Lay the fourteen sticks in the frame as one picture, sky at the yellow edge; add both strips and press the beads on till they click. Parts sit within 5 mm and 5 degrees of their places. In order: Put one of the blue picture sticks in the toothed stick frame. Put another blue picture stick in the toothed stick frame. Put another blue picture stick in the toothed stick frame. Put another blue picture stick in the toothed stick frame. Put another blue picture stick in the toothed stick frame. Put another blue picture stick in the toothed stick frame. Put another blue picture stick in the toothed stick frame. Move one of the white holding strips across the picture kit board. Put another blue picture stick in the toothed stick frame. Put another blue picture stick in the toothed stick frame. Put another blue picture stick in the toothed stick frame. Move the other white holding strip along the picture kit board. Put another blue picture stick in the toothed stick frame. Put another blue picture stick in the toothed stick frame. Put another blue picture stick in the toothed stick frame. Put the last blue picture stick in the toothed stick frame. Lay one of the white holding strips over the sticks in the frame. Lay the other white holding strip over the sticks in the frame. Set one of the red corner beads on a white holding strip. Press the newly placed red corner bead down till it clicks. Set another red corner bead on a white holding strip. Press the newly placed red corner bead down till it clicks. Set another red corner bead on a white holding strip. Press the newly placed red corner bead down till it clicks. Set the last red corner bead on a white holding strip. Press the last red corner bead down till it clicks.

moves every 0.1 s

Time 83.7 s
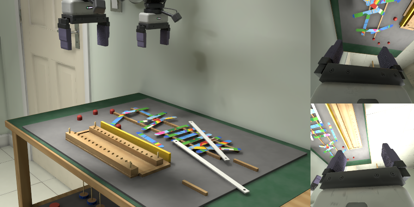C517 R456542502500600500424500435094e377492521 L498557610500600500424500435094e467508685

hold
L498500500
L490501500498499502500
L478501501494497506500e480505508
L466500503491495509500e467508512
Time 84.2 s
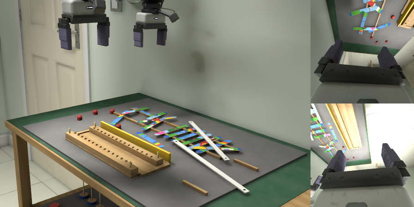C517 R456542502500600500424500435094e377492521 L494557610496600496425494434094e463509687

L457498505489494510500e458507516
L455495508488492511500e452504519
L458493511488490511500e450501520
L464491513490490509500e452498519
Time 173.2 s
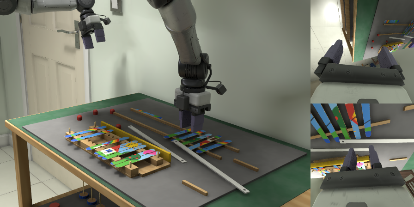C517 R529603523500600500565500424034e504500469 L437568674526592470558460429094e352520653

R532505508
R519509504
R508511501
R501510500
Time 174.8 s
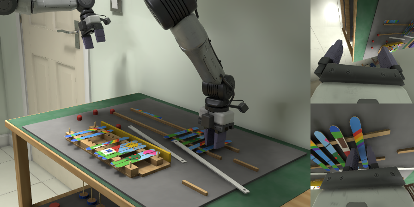C517 R545620531499600500564500424025e508513490 L437568674526592470558460429094e352520653

R500503500
hold
R500501500
R500501500500500500489
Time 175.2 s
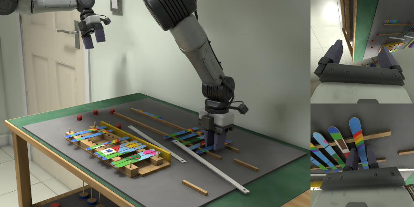C517 R545620531500600500564500423025e508514491 L437568674526592470558460429094e352520653

hold
hold
hold
hold
hold
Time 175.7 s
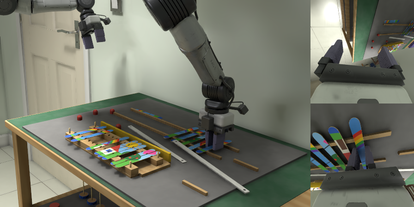C517 R545621531500600500564500423017e508514491 L437568674526592470558460429094e352520653

R500492500
R499483500
R499473499e506483480
R494467500e505479476
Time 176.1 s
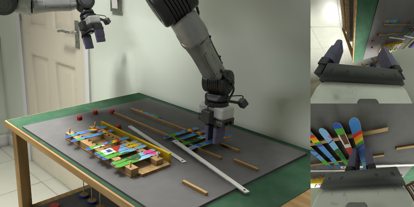C517 R545614531500600500564500423017e509510486 L437568674526592469558460429094e352521653

R478470503
R459478506
R447489507
R445496507
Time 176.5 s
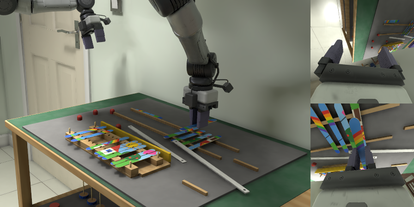C517 R530604533500600500564500423017e505505476 L437568674526592469558460429094e352520653

R445500507500499500500
R445501508
R444501508
R444501508
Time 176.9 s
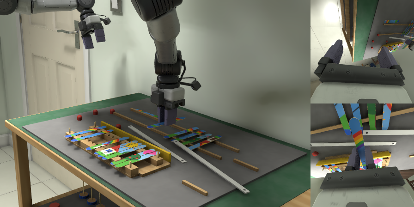C517 R506604536500600500565500424017e497508472 L437568674526592469558460429094e352520653

R445500507e482510498
R445500507
R446500508
R444501508
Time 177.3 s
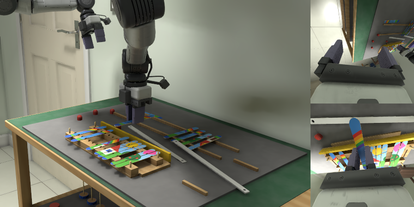C517 R482604539500600500565500424017e488512471 L437568674526592469558460429094e352520653

R445501507
R446501507500499500500
R450503507
R457506506e479512508
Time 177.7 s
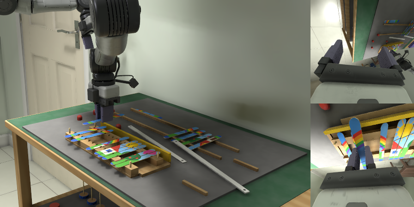C517 R459605542500600500566500425017e476519473 L437568674526592470558460429094e352520653

R469511504
R481514502
R491515501
R498513500
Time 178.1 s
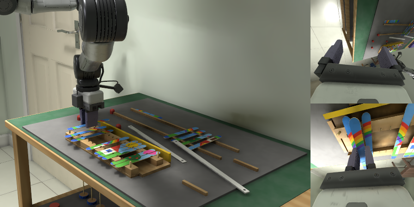C517 R450610544500600500566500425017e470522476 L437568674526592470558460429094e352520653

R501510500
R501507500
R500504500
hold
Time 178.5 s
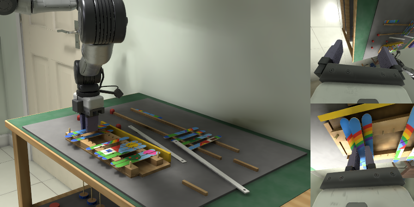C517 R450613544500600500566500425017e470523478 L437568674526592470558460429094e352520653

hold
hold
R500502500
R500504500
R500505500
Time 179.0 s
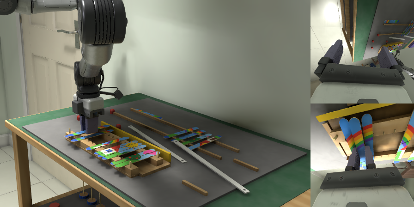C517 R450615544500600500566500425017e470524478 L437568674526592470558460429094e352520653

R500504500
R500503500
R500503500
hold
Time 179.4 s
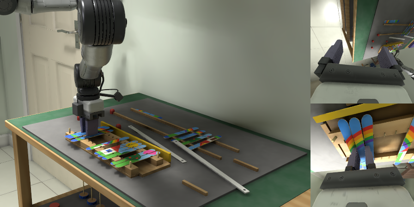C517 R450616544500600500566500425017e469524479 L437568674526592470558460429094e352520653

hold
R500500500500500500506
hold
hold
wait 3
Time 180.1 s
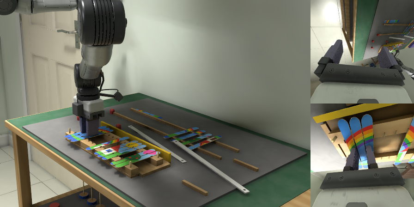C517 R450616543500600500566500425023e469524479 L437568674526592470558460429094e352520653

R500493500
R502484501
R513480502
R526480503500500500511
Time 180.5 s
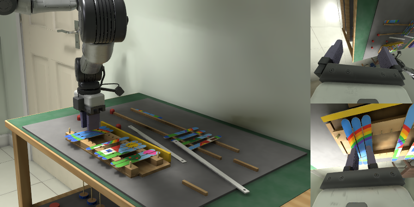C517 R452610544500600500566500425023e471522476 L437568674526592469558460429094e352520653

R542484506e527491497
R552490507e532491502
R556494508e531492504
R556495508500501500500
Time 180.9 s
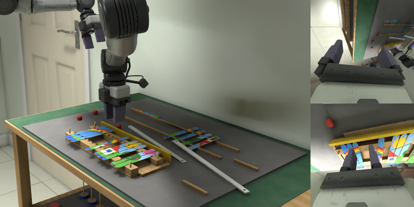C517 R472605547500600500566500425034e483518476 L437568674526592470558460429094e352520653

R556495508
R556496508
R556496508
R555497508
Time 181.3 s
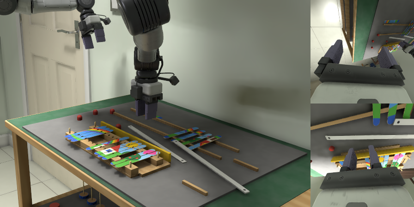C517 R496603550500600500565500424034e494516480 L437568674526592470558460429094e352520653

R550499507500501500500e523494512
R542502506
R528508504
R513512502
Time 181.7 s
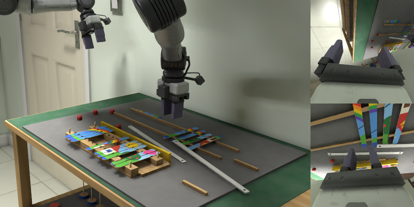C517 R515604553500600500564500423034e502514485 L437568674526592470558460429094e352520653

R504511501
R501508501
R500505500
R499502499
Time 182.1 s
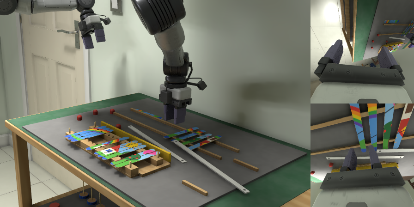C517 R516608553500600500564500423034e501516487 L437568674526592470558460429094e352520653

hold
hold
R505505504500500500491
R510512509
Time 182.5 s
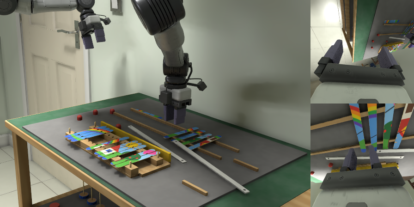C517 R516609553500600500564500423034e501516488 L437568674526592469558460429094e352520653

R514518513
R515521513
R511518509
R505514504
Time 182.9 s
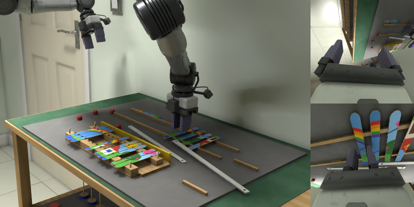C517 R522617558500600500564500423025e502521497 L437568674526592470558460429094e352520653

R501510500
R500507499
hold
R499501501
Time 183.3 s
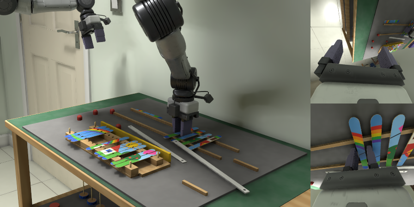C517 R522620558500600500564500423025e501522499 L437568674526592470558460429094e352520653

R499501500500500500489
hold
hold
hold
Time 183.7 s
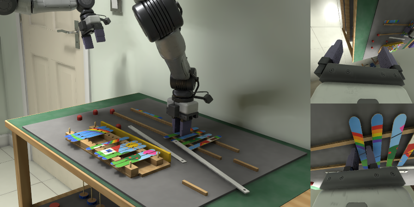C517 R522621558500600500564500423018e501522499 L437568674526592470558460429094e352520653

hold
hold
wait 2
R500493500
R500484500
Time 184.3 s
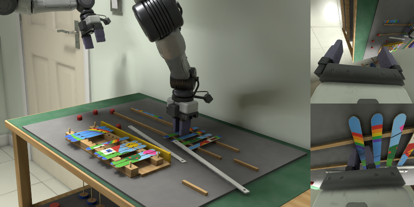C517 R522620558500600500564500423017e501521499 L437568674526592470558460429094e352520653

R500474500
R497469498
R483471491
R467477483e494488470
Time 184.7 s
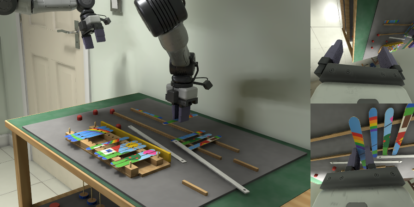C517 R520607557500600500564500423017e502517490 L438568674526592469558460429094e352520653

R456487478e488490470
R453495476e483493473
R451499476e481495476
R452500476500499500500
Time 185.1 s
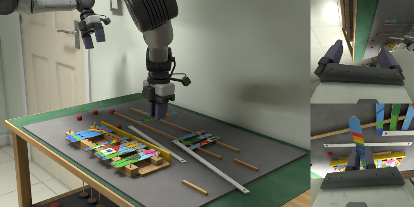C517 R500604547500600500564500423017e496514478 L437568674526592469558460429094e352520653

R453501476
R453501476
R452501476
R453501476500499500500
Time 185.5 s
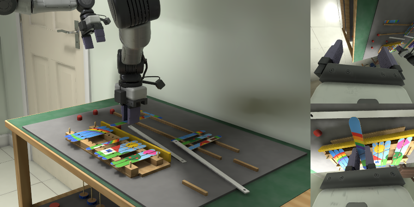C517 R479604537500600500565500424017e486512469 L437568674526592469558460429094e352520653

R459504479
R466507482
R476512489
R486515493e495505503
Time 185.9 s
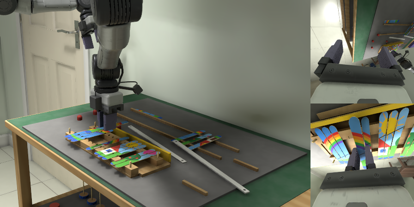C517 R464607529500600500566500424017e478511465 L437568674526592469558460429094e352520653

R495514498e499505505
R500512499
R500510500
R500507500
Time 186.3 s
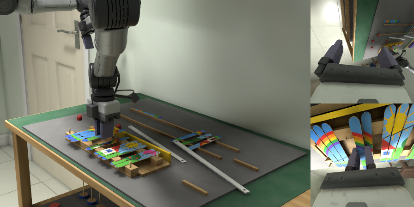C517 R463613528500600500566500424017e477514467 L437568674526592470558460429094e352520653

R501503500
hold
R500500500
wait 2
R500502500
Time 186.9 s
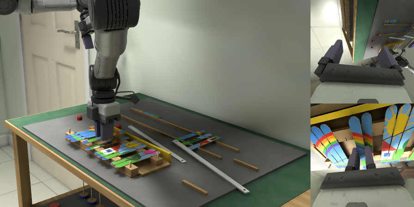C517 R463613528500600500566500424017e477514468 L437568674526592470558460429094e352520653

R499504500
R499505500
R500505500
R500503500
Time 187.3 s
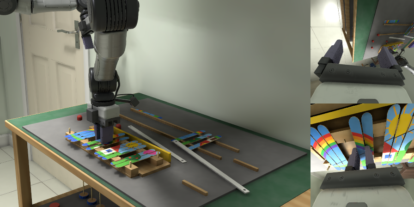C517 R463616528500600500566500424017e477515469 L437568674526592470558460429094e352520653

R500502500
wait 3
R500500500500500500510
R500500500500500500506
hold
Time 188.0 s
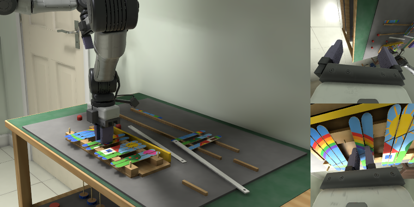C517 R463616528500600500566500424017e477515469 L437568674526592470558460429094e352520653

hold
hold
hold
hold
hold
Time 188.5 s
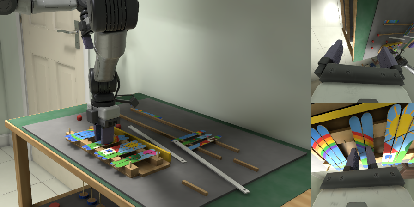C517 R463616528500600500566500424023e477515469 L437568674526592470558460429094e352520653

R500493500
R502486500500501500500
R510481497500507500500
R521480494500515500511
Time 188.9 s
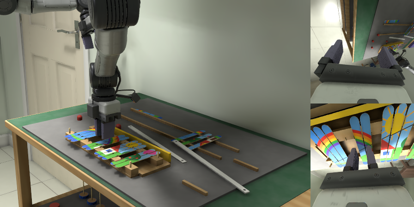C517 R464612528500600500564500423023e478512466 L437568674526592469558460429094e352520653

R535484490500525500500
R545490488500533500500
R550494487500537500500e512486491
R551496486500538500500
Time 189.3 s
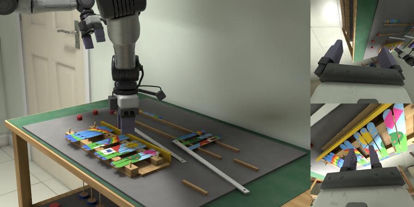C517 R482606523500600500521500402034e482506461 L437568674526592469558460429094e352520653

R552497486500538500500
R552497486500538500500
R551496487500537500500
R551496486500538500500
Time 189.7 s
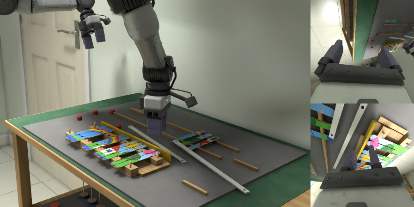C517 R505604517499600500465500406034e485503460 L437568674526592470558460429094e352520653

R551497486500538499500
R549498487500536499500e509501506
R543501489500532500500
R537504491500527500500
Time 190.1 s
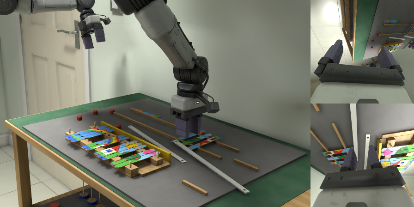C517 R526603511500600500422500438034e489503462 L437568674526592470558460429094e352520653

R522509494500516500500
R509512497500507499500
R502511499
R500508500
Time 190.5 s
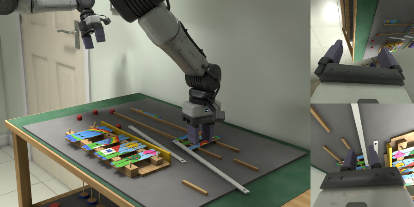C517 R532608510500600500413500451034e489507466 L437568674526592470558460429094e352520653

R500504500
hold
R500500500
hold
R501501499500500500487
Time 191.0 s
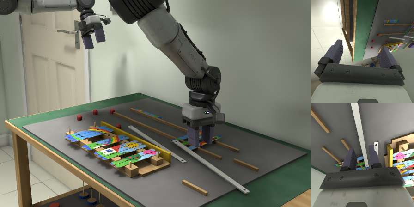C517 R532609510500600500413500451034e489508467 L437568674526592470558460429094e352520653

R503505494501500501500
R506511489
R509517484502500502500
R509520483502500502500
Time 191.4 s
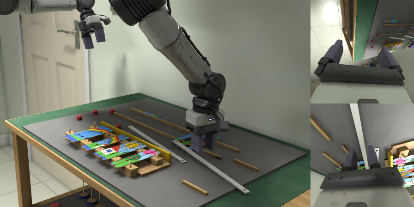C517 R534612506499600502413500451031e490509469 L437568674526592470558460429094e352520653

R507518488
R503514494
R500510498500500500500
R500506500
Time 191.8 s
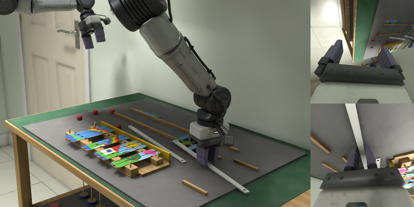C517 R536620502497600503413499451021e490512473 L437568674526592470558460429094e352520653

R501503500
hold
R500501500
R500500500500500500491
hold
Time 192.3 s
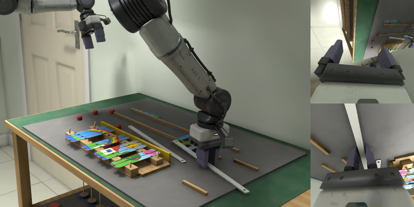C517 R536621502498600503413500451021e490513474 L437568674526592470558460429094e352520653

R500500500
hold
hold
hold
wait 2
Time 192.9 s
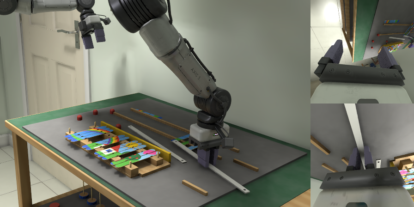C517 R536621502498600503413499451013e490513474 L437568674526592470558460429094e352520653

R500493500
R500484500
R500474498499499499500
R499469497498496498500
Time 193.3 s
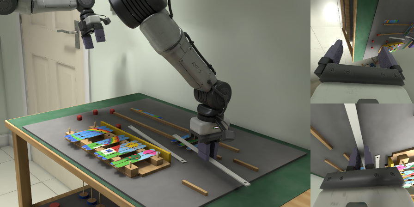C517 R536614502498600503413500450013e490509469 L437568674526592469558460429094e352520653

R493473495498487499500
R488481492499477499500e504476480
R485489489500472499500
R486493488500470500500
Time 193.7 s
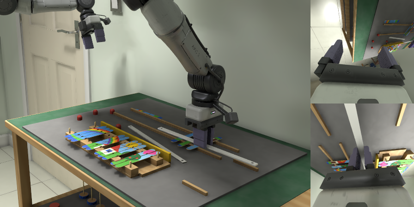C517 R532605499500600501431501427013e491499460 L437568674526592469558460429094e352520653

R485496489499469500500
R485497489500469500500
R484499488500470500500
R485499488500470500500
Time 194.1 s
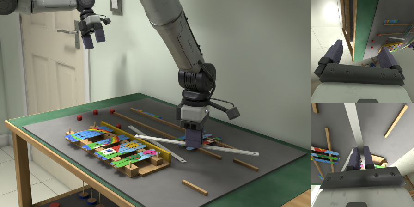C517 R526604494500600500466500406013e491493456 L437568674526592469558460429094e352520653

R485500489500469501500
R485501489500469501500
R485502489500470500500
R485502489500470500500
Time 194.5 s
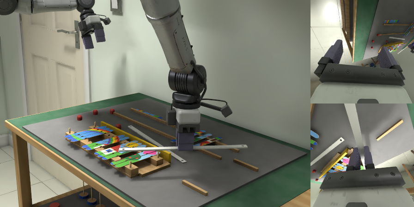C517 R519604489500600500517500401013e492489454 L437568674526592469558460429094e352520653

R485504489500469500500
R485507489500469500500
R485512489500471500500
R487517489500473500500
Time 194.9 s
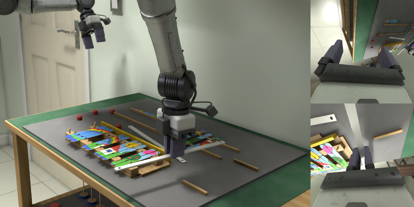C517 R512607484500600500559500419013e492488453 L437568674526592469558460429094e352520653

R491522494500482500500
R496525498500492500500
R499523500500497500500
R500517500
